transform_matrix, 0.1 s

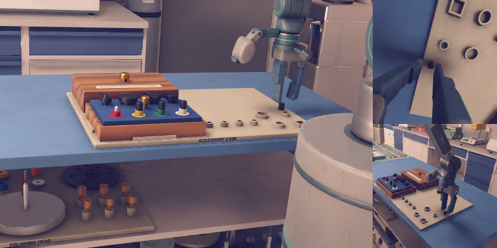R 560 137 49, -1 0 -100, -39 92 0, 29. Base. Camera -906 343 455, 94 2 -33, 5 -100 8
matrix: -0.920 -0.393 -0.005 0.560 -0.393 0.920 0.001 0.137 0.005 0.003 -1.000 0.049; gripper: 0.029
base: 0.000 0.000 0.000

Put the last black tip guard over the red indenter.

matrix: -0.918 -0.397 -0.002 0.561 -0.397 0.918 0.002 0.136 0.001 0.003 -1.000 0.046
